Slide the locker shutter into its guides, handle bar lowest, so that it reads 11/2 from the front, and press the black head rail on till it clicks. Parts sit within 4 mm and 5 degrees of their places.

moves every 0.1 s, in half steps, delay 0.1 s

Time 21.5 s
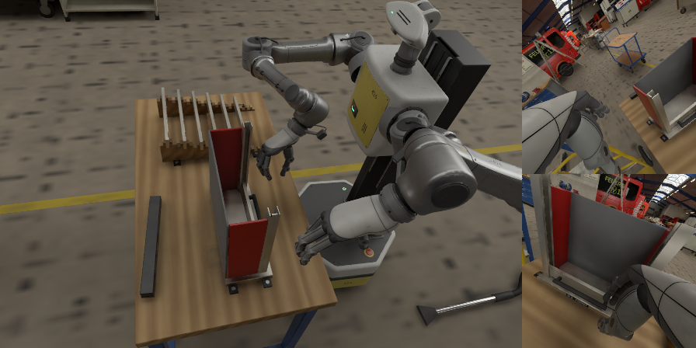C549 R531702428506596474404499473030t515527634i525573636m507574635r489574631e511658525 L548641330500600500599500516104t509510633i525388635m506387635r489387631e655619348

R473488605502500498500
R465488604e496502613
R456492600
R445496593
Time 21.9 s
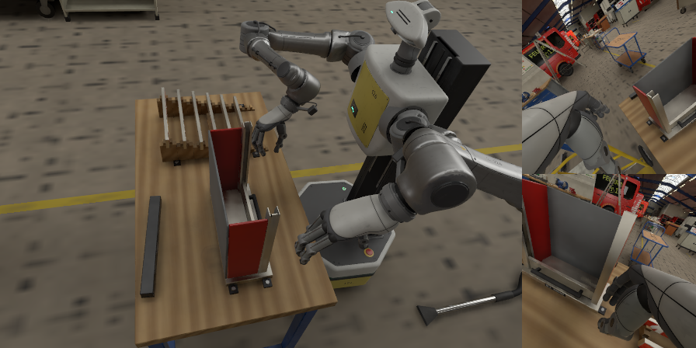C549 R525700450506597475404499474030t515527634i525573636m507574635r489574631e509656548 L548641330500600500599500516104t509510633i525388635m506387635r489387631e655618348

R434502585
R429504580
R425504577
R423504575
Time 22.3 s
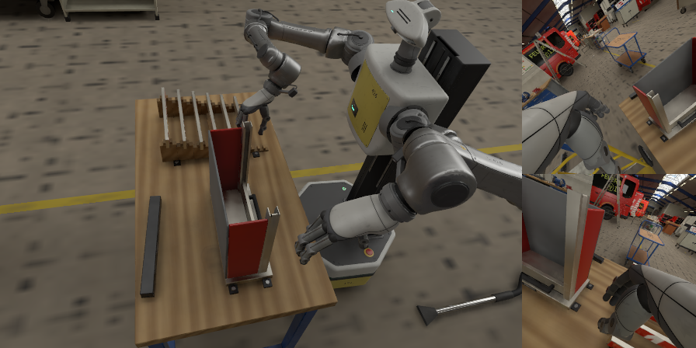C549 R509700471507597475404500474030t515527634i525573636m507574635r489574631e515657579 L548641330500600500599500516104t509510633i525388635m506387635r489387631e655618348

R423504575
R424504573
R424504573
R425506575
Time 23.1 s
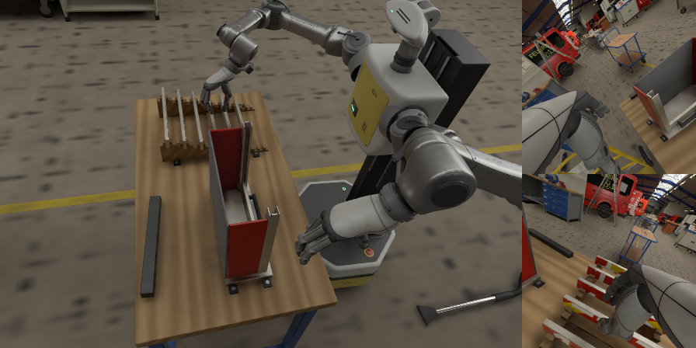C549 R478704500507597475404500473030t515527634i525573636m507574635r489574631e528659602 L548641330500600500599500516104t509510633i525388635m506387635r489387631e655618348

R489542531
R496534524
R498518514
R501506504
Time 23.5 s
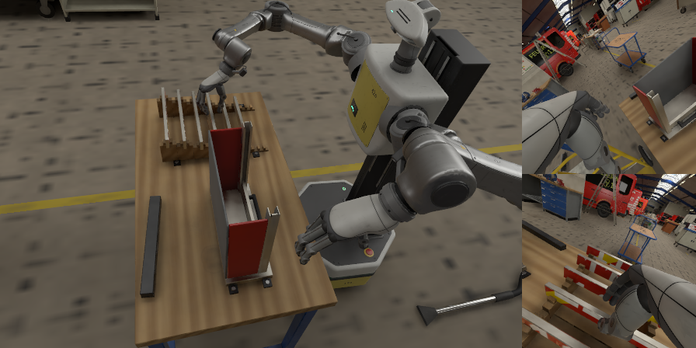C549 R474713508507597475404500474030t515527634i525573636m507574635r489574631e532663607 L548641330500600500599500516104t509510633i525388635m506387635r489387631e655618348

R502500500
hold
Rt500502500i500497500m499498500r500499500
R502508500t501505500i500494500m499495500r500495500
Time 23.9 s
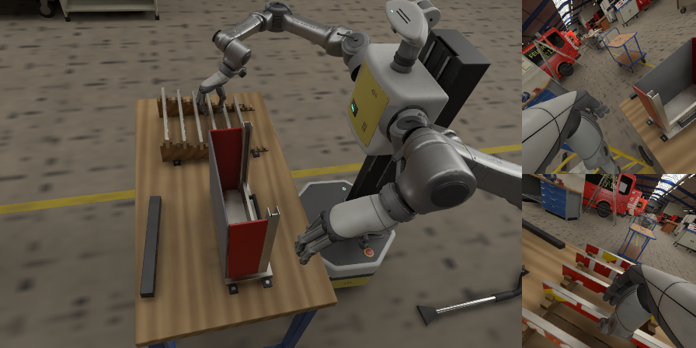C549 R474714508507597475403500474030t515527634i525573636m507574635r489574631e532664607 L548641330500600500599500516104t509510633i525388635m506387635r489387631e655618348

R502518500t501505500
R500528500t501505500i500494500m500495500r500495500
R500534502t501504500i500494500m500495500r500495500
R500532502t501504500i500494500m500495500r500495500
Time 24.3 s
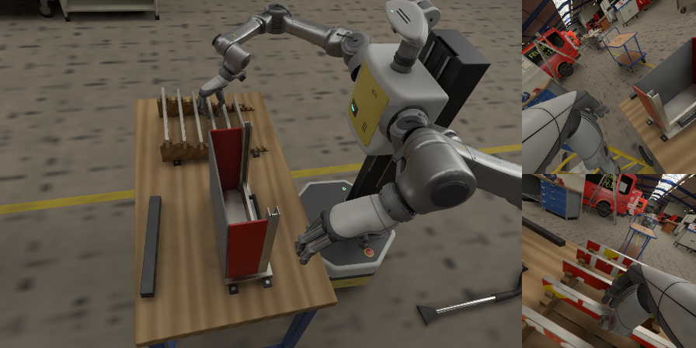C549 R474719508507597475404500474018t516533634i525566636m506568635r489569631e532666607 L548641330500600500599500516104t509510633i525388635m506387635r489387631e655618348

R502524500t501504500i500494499m500495500r500495500
R502512500t501504500i500493499m500495500r500495500
Rt501504500i500499499m500495500r500495500
Rt500502499i499497499m500499499r500494500
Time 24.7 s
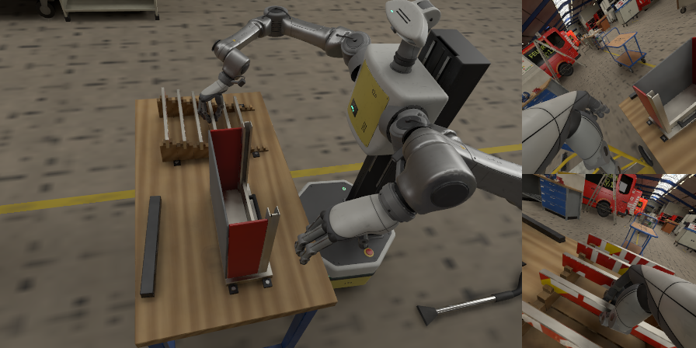C549 R473723508506597475403500474009t516537634i526562636m506562636r489562631e532668607 L548641330500600500599500516104t509510633i525388635m506387635r489387631e655618348

Rt501509497i498494498m500498499r500496499
Rt501516494i498489496m500497497
Rt502518494i498488496m500495498r500496498
Rt501518494
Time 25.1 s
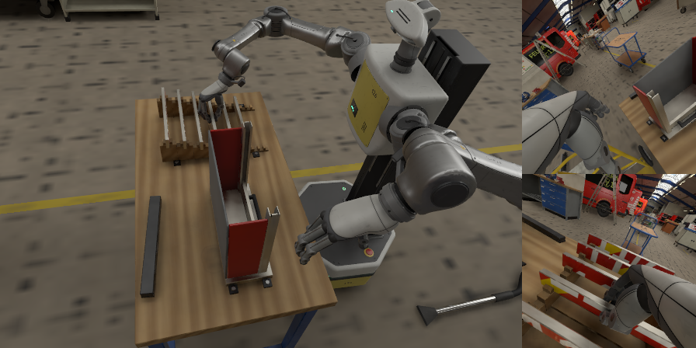C549 R473723508506597475404500474007t517538634i525562636m506562635r489561632e532668607 L548641330500600500599500516104t509510633i525388635m506387635r489387631e655618348

R504494503t501517494r500497499
R504478503t501517494
R504454501t501517494
R505420493t501517494r500496498
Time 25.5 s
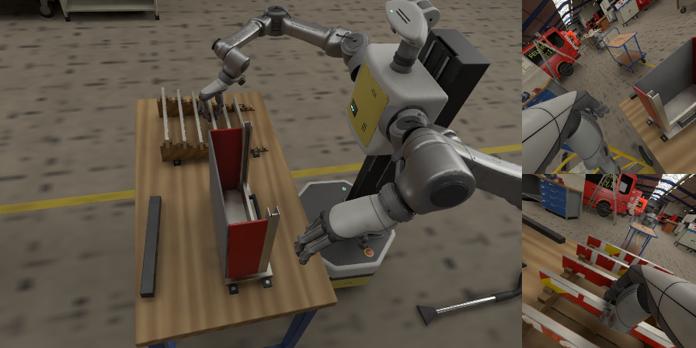C549 R474720508507597475404500474007t517538634i525562636m506562635r489561632e532668607 L548641330500600500599500516104t509510633i525388635m506387635r489387631e655618348

R507398483t501517494
R507392471t501517494
R510396459t501517494r500498499
R511398455t501517494
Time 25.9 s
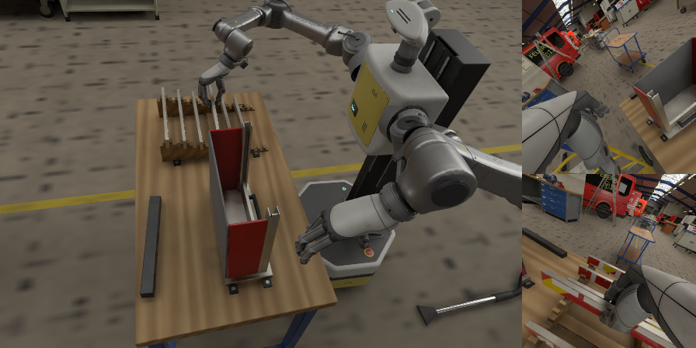C549 R475699503506597475403500474007t517538634i525562636m506561635r489560631e530659604 L548641330500600500599500516104t509510633i525388635m506387635r489387631e655618348

R511398455t501517494
R513398455t501517494
R515398456t501517494
R513398457t501517494
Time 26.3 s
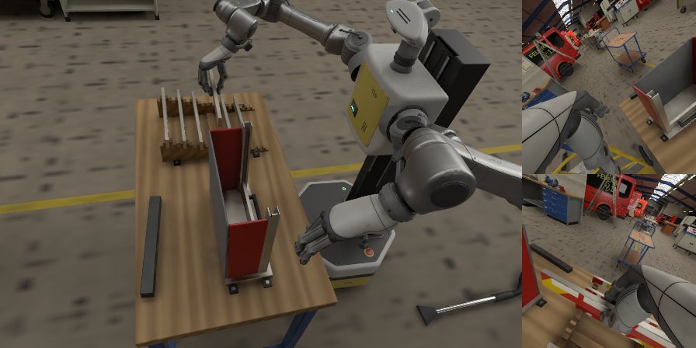C549 R477677493507597475403500474007t517538634i525562636m506561635r489561631e524648595 L548641330500600500599500516104t509510633i525388635m506387635r489387631e655618348

R513398455t501517494
R514402452t500517494
R517408444t500517494
R525424431t500517494
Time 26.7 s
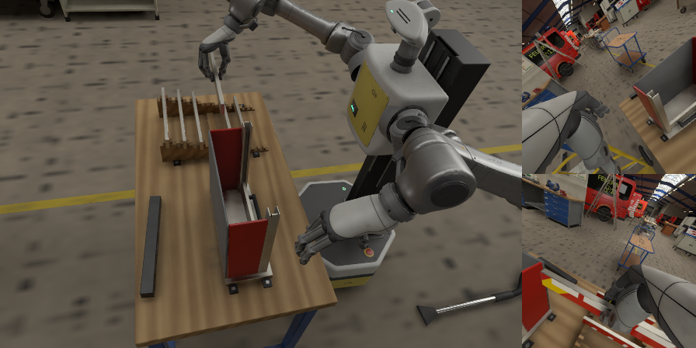C549 R480656482507597475403500474007t517538634i525562636m506561635r489560631e520636584 L548641330500600500599500516104t509510633i525388635m506387635r489387631e655618348

R533442418t500517494
R539466409t500517494
R541486403t500517494
R544498402t500517494
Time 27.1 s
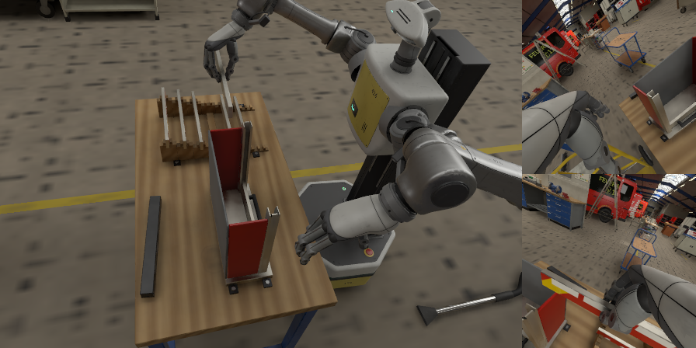C549 R487645462507597476403500474007t517538634i525562636m506561635r489560631e517627566 L548641330500600500599500516104t509510633i525388635m506387635r489387631e655618349

R544504402t500517494
R544504402t500517494
R546504402t500517494
R546504402498500500500t500517494
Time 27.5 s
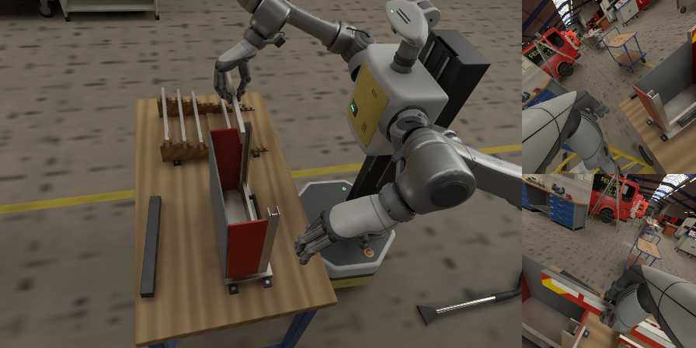C549 R496646440507597476403500474007t517538634i525562636m506561635r489560631e516622546 L548641330500600500599500516104t509510633i525388635m506387635r489387631e655618348

R544504402t500517494
R544504402t500517494
R543504404t500516494
R543502404t500516494
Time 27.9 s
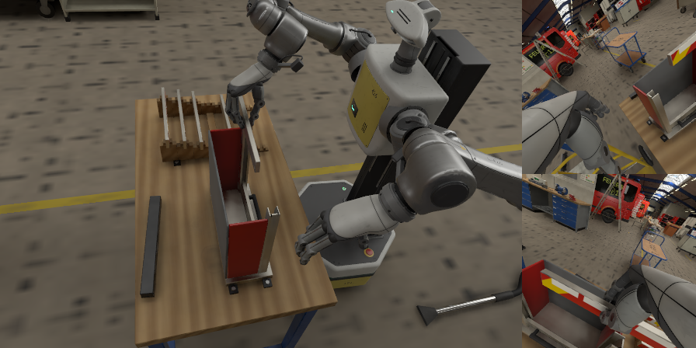C549 R507648415507597476403501474007t517538634i525562636m506561635r489560631e521619519 L548641330500600500599500516104t509510633i525388635m506387635r489387631e655618348

R543502406t499516494
R534502426t499517494
R524500451t499517494e524506447
R511498480t499517494e513508472
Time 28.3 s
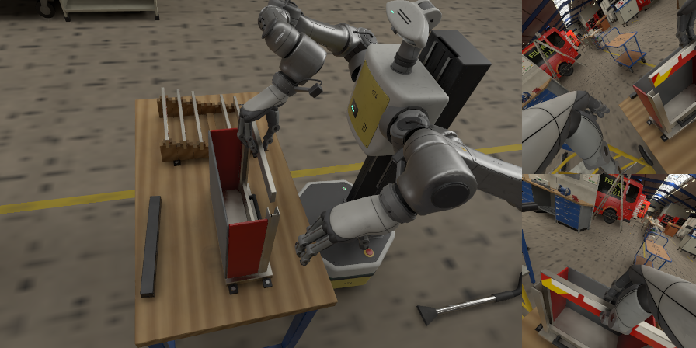C549 R514649398507597476403501474007t517538634i524561636m506561635r489560631e527618505 L548641330500600500599500516104t509510633i525388635m506387635r489387631e655618348

Rt499517494e502510488
Rt499517494
Rt499517494
R502498502t499516494
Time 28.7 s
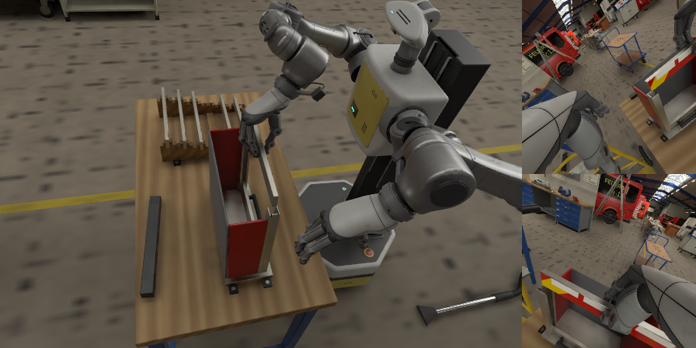C549 R515649397507597475403500474007t517538634i524561636m506561635r489560631e528619502 L548641330500600500599500516104t509510633i525388635m506387635r489387631e655619348

R502506502497498504500t499516495
R501516504495496507500t499516495
R501524506495498505500t499517494
R501528504t499517494i499489496
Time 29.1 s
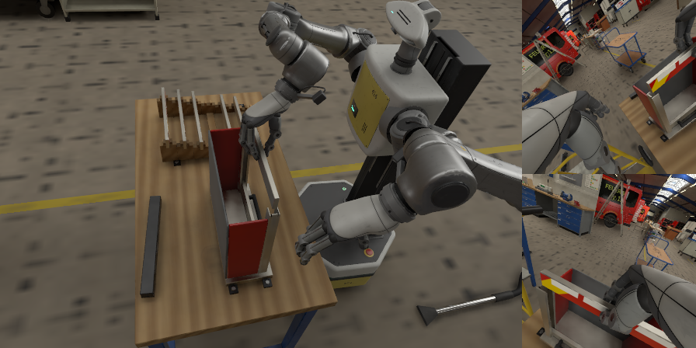C549 R515652397504596473404497472007t516538634i524561636m506561635r489560631e527620503 L548641330500600500599500516104t509510633i525388635m506387635r489387631e655619348

R502530502t499517494
R504530503t499517494
R501518504t499517494
R501504504t499517494
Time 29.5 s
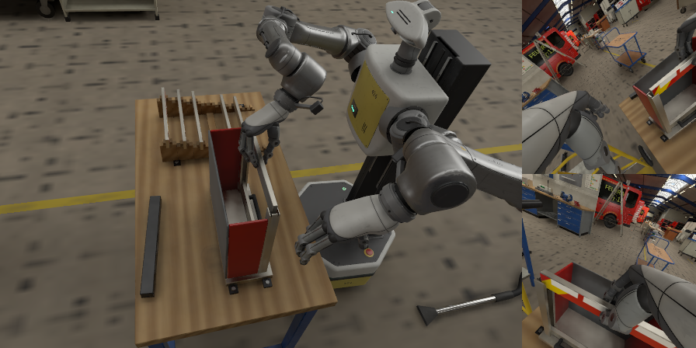C549 R515659397504596473404496472007t516538634i525561636m506561635r489560631e525624504 L548641330500600500599500516104t509510633i525388635m506387635r489387631e655619348

Rt499517494
Rt499517494
R502500502t499517494
R502514502500500498500t499517494
R502532502t499517494
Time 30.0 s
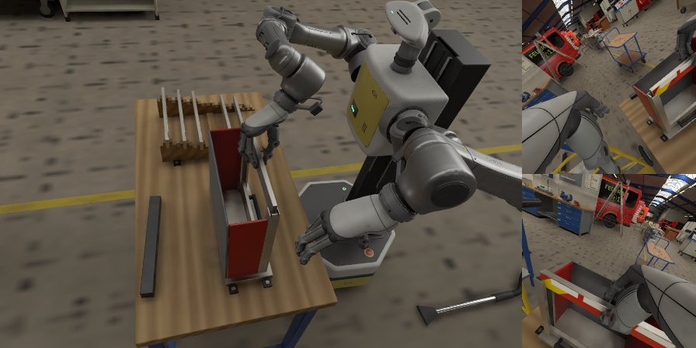C549 R514659397504596473404496473007t516538634i525561636m506561635r489560631e525624504 L548641330500600500599500516104t509510633i525388635m506387635r489387631e655619348

R500560502t499517494
R501582504t499517494
R501592504t499517494
R502594502t498517494
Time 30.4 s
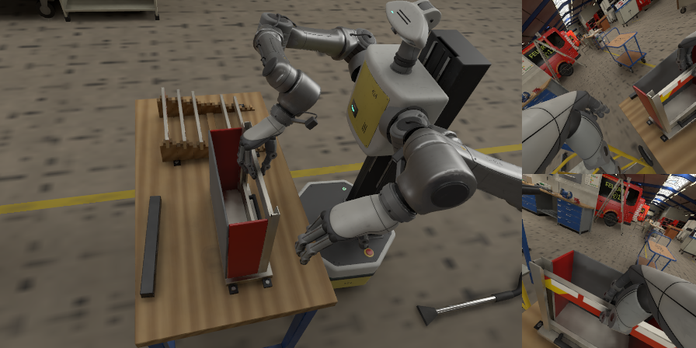C549 R514672397505596473404497473007t516538634i525561636m506561635r489560631e522630505 L548641330500600500599500516104t509510633i525388635m506387635r489387631e655619348

R502596502t498517494
R502596502t498517494
R502594502t498517494
R502592502t498517494e495564495
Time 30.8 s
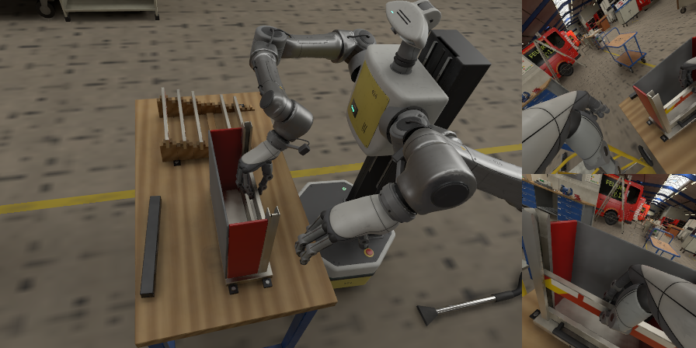C549 R514694397505596473404497473007t516538634i525561636m506561635r489560631e520641504 L548641330500600500599500516104t509510633i525388635m506387635r489387631e655619348

R502584502t498517494e497562493
R501572504t498517494e499548492
R503550505t498517494e501528492
R504530503t498517494
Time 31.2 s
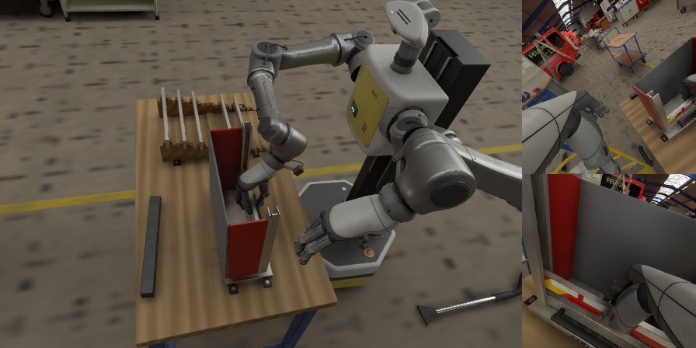C549 R514713397505596473404497473007t516538634i525561636m506561635r489560631e519653503 L548641330500600500599500516104t509510633i525388635m506387635r489387631e655618348

R502512502t498517494
Rt498517494
Rt498517494
Rt498517494
Rt499513496i498492497m500497499r500498499
Rt499504499i499497499m500499500r500499500
R502496502t500499500i500501500m500501500r500501500
hold
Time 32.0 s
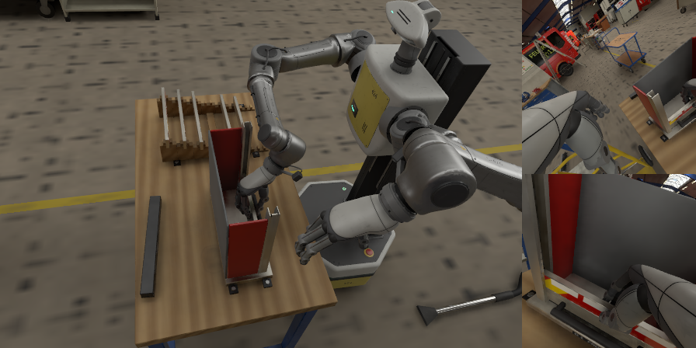C549 R514717397505596473404497472008t516537634i525562636m506562635r488561631e519655503 L548641330500600500599500516104t509510633i525388635m506387635r489387631e655618348

R502492502i500501500m500501500r500501500
R502474502t500499500i500501500m500501500r500502500
R505456505t500498500i500503500m500503500r500503500
R521446522500500498500t499493500i500508500m500507500r500509500
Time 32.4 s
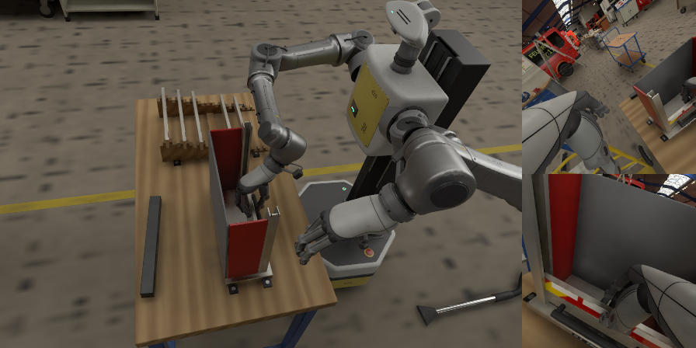C549 R514714397505596473404497473012t516535634i525564636m506563635r488562631e519654503 L548641330500600500599500516104t509510633i525388635m506387635r489387631e655618348

R538446540t499491500i500510500m500510500r500511500
R553460561502500498500t499494500
R565476577503500496500i500504499
R561484589503502496500
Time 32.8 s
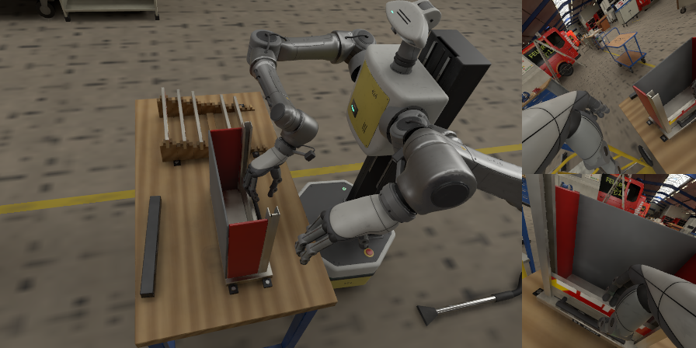C549 R525704409506596473404499473029t515528634i525574636m506573635r488574631e516645511 L548641330500600500599500516104t509510633i525388635m506387635r489387631e655618348

R550488595505502497500e483490554
R525488601
R499488607
R485488609
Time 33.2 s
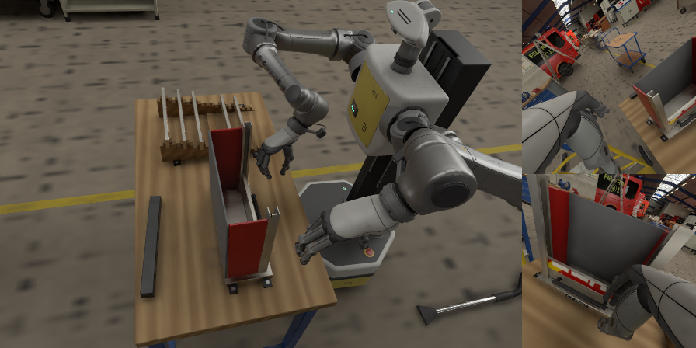C549 R531701428507596474403500474030t515527634i525574635m506573635r488574631e513642522 L548641330500600500599500516104t509510633i525388635m506387635r489387631e655618348

R477490608
R464490602
R451490596
R432490583
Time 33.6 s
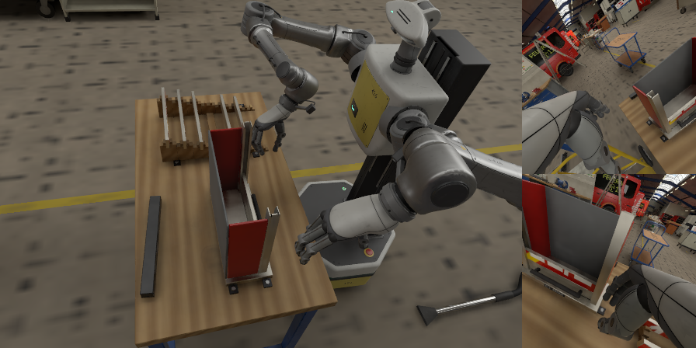C549 R524699450507596474404500474030t515527634i525574635m506573635r488574631e511640546 L548641330500600500599500516104t509510633i525388635m506387635r489387631e655618348

R417490566
R406492554
R404492546
R400492543
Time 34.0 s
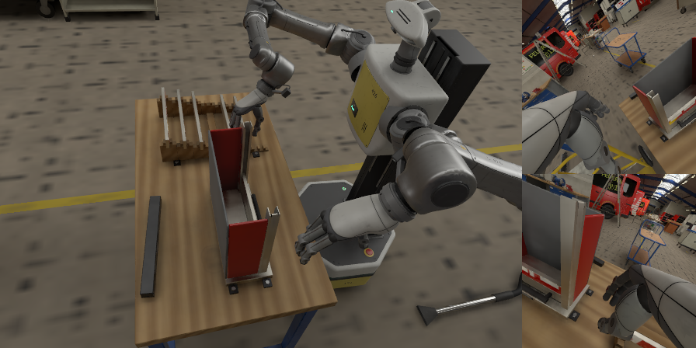C549 R505697464508597475404501474030t515527634i525574635m506573635r488574631e514641568 L548641330500600500599500516104t509510633i525388635m506387635r489387631e655618348

R400492541
R402492541
R402492541
R400492543
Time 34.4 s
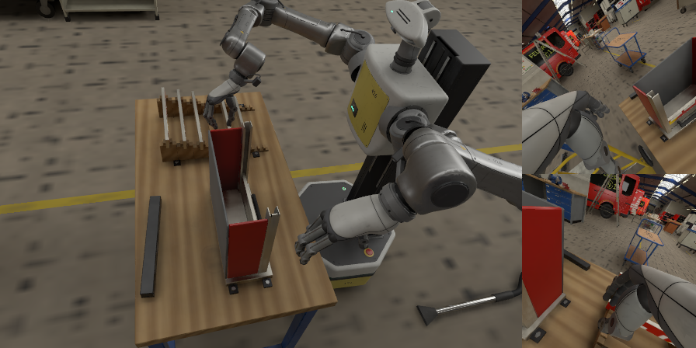C549 R483696472508597475404501473030t515527634i525574635m506573635r488574631e516643578 L548641330500600500599500516104t509510633i525388635m506387635r489387631e655618348

R402492543
R402492543
R402492541
R401492539
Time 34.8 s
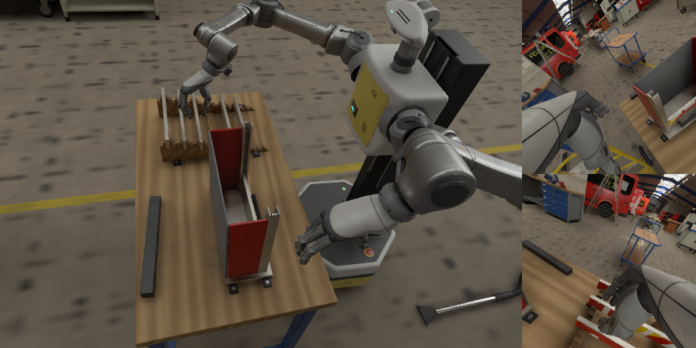C549 R461695481508597475404501473030t515527634i525574635m506573635r488574631e517647581 L548641330500600500599500516104t509510633i525388635m506387635r489387631e655618348

R402494541
R408500542
R417508542
R441524539
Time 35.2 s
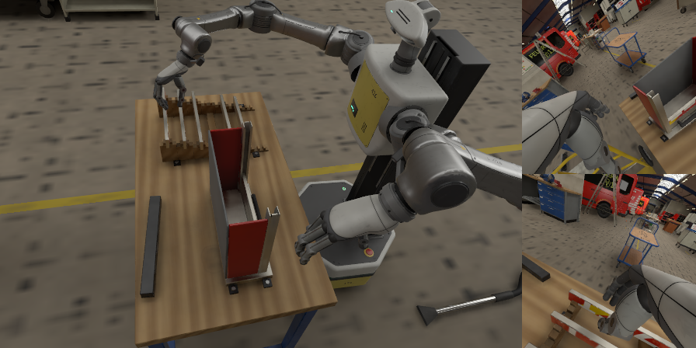C549 R439694490508596475404502473030t515527634i525574635m506573635r488574631e515651578 L548641330500600500599500516104t509510633i525388635m506387635r489387631e656618349

R466538537
R485540530
R495536521
R500520512
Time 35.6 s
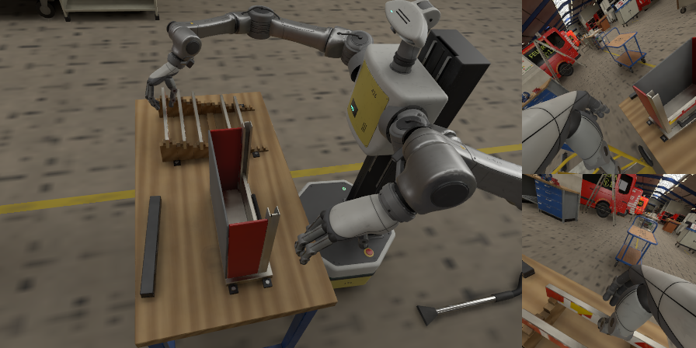C549 R432702497508597475404501473030t515527634i525574635m506573635r488574631e515657577 L548641330500600500599500516104t509510633i525388635m506387635r489387631e656618349

hold
hold
hold
R502508502t501503500i500499500m500498500r500499500
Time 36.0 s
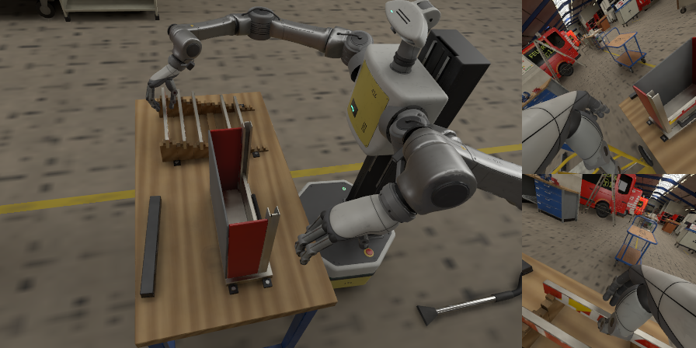C549 R432704498508597475404501474030t515527634i525574635m506573635r488574631e515658578 L548641330500600500599500516104t509510633i525388635m506387635r489387631e656618349

R502518502t501506500i500496500m500495500r500495500
R500528500t501506500m500495500
R500532500500500502500t501505500i500496500m500495500r500495500
R502532502t501504500i500496500m500495500r500495500
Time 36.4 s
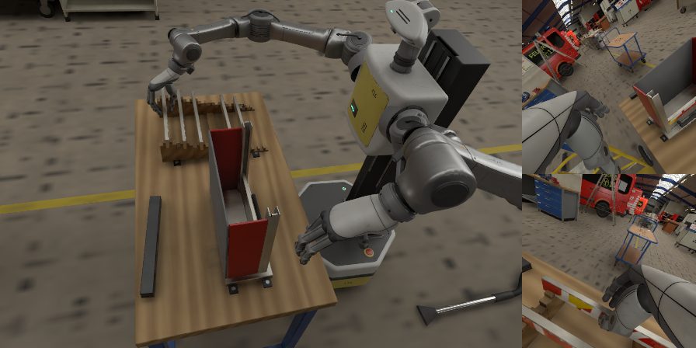C549 R431709498507597475404501474020t516533634i525571635m506569635r488569631e515660578 L548641330500600500599500516104t509510633i525388635m506387635r489387631e656618349

R502524502t501504500i500496500m500495500r500495500
Rt501504500i500496500m500495500r500495500
R504502503t501504500i500496500m500495500r500495500
Rt501504500i500496500m500499500r500495500
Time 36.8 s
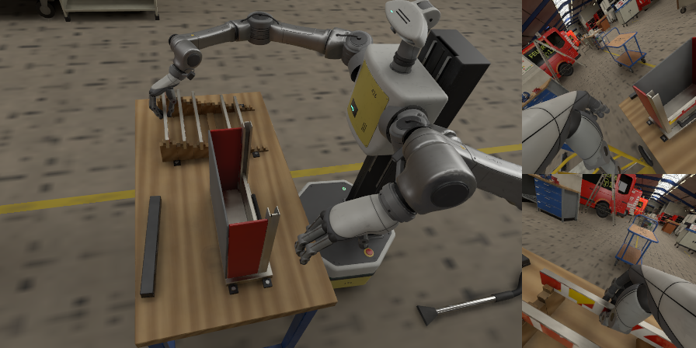C549 R431713498507597475404500474011t516537634i525566635m506563636r488564631e515663578 L548641330500600500599500516104t509510633i525388635m506387635r489387631e656618349

Rt500499500i499496500r500495500
Rt500501500i499500500m500498499r500499500
Rt501508497i499497498m500495498r500497499
Rt502516495i499494498m500494498r500496499
R502496502t502520493i499491497m500493497r500496498
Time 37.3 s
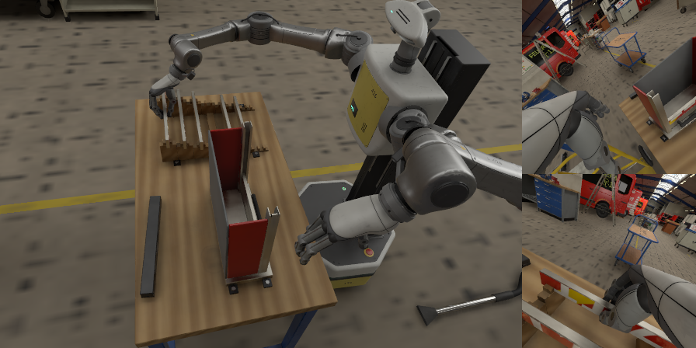C549 R431713498507597475404500474008t517539634i525563635m507563636r488562632e515663578 L548641330500600500599500516104t509510633i525388635m506387635r489387631e656618349

R502478502t502518493r500495498
R504456501t502518493m499493497
R515428496t501518494
R528408490t501518494
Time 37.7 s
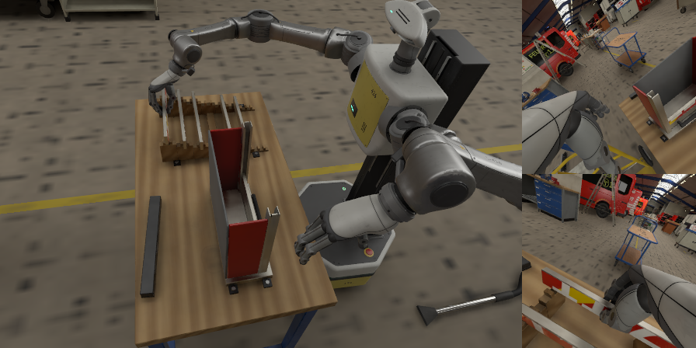C549 R432705498507597475404500474007t517539634i525563635m506562636r488560631e515658579 L548641330500600500599500516104t509510633i525388635m506387635r489387631e656618349

R545406483t501518494i499491497r501497499
R560414477t501518494
R567420476t501518494
R569420474t501518494
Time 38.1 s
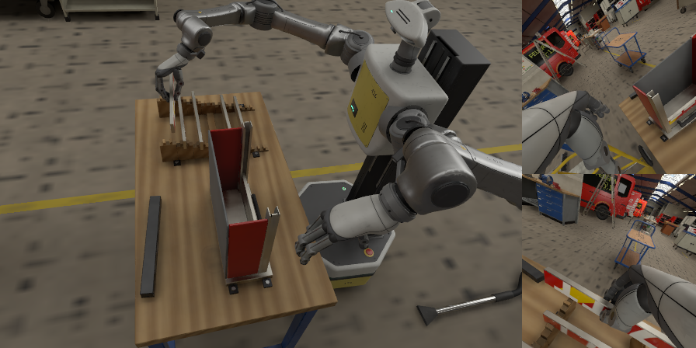C549 R442688493506597475403499474007t517539634i525563635m506562636r489560632e517649581 L548641330500600500599500516104t509510633i525388635m506387635r489387631e656618349

R569420472t501518494
R569418472t501518494
R569418472t501518494
R569418472t501518493
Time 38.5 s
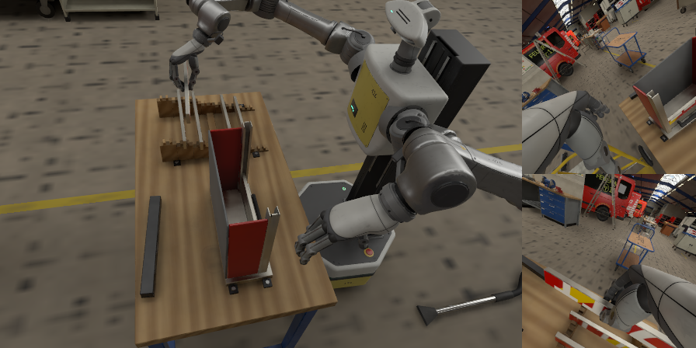C549 R457671487506597475403499474007t517539634i525563635m506562636r489560632e519639583 L548641330500600500599500516104t509510633i525388635m506387635r489387631e655618348

R569420472t501518493
R569422472t501518494
R569426462t501518494
R569436450t501518494m500494498
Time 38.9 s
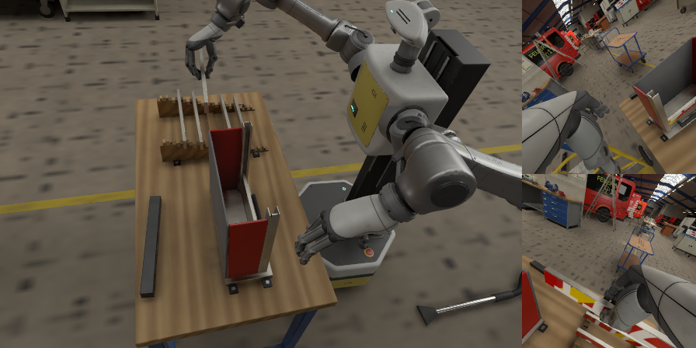C549 R474652479506597475403499474007t517539634i525563635m506562636r489560632e521626579 L548641330500600500599500516104t509510633i525388635m506387635r489387631e655618348

R565452435t501518494
R561468422t501518493
R552484411t501518493
R547496408t501518493
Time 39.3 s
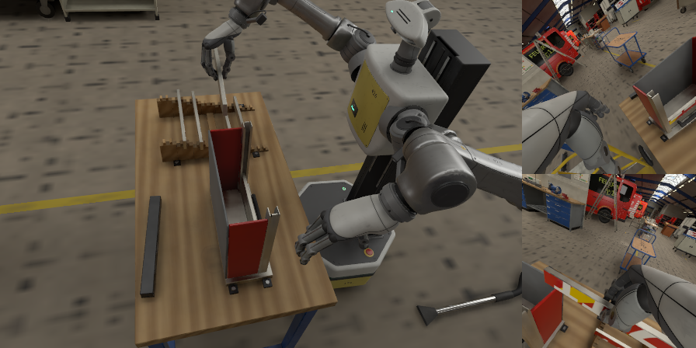C549 R485645465507597475403500474007t517540634i525563635m506562636r489560632e521619570 L548641330500600500599500516104t509510633i525388635m506387635r489387631e655618348

R543502406t501518493e493480414
R543504406t500517493e498480411
R545504406t500517493
R545502406t500517494
